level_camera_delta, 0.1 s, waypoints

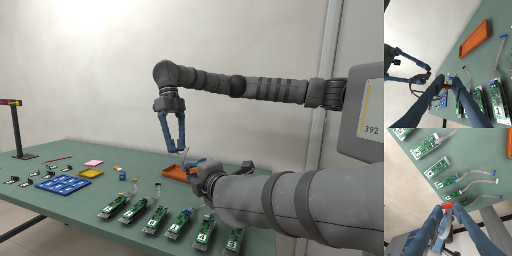R -45 172 596, 18 95 -28, 66 9 74, 23. L 5 227 536, -35 19 92, 22 97 -11, 16. Camera 430, 0 18 98, 100 -2 0

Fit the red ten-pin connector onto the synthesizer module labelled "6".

R495524491507472509477 L510478496503500481484
